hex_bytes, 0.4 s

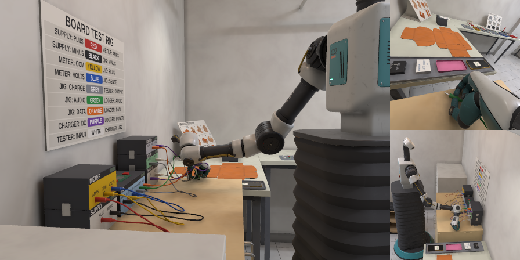R -9 333 1404, -25 94 24, 69 0 72, 0, tips 17 36 105, 19 54 107, 7 44 66, -10 40 58, -21 40 53. Base. Camera 1198, 0 8 100, 100 1 0

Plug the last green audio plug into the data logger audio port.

84E7FD73A800800800FFF8067CB8227FE83A81C80180D7ED8018097EC800800800800800800
